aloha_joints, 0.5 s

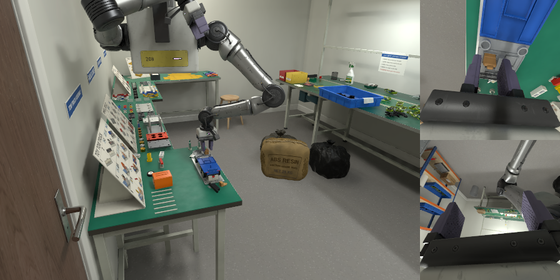R joints 103 -10 -64 122 89 -92 32, 207 165 647, 16 43 -89, -95 -16 -25, 94. L joints 28 47 -112 128 12 -76 -63, 95 182 95, -1 -1 -100, 26 -97 1, 29. Torso joints 566. Base. Camera 1332 155 674, -92 3 -40, 4 100 -1
[0.480, 0.817, -1.953, 2.239, 0.201, -1.328, -1.095, 0.31, 1.791, -0.174, -1.118, 2.131, 1.546, -1.598, 0.553, 1.00, 0.566, 0.000, 0.000, 0.000]

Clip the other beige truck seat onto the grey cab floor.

[0.487, 0.995, -1.692, 2.301, 0.355, -1.192, -0.632, 0.27, 1.790, -0.173, -1.119, 2.132, 1.545, -1.598, 0.554, 1.00, 0.567, 0.000, 0.000, 0.000]
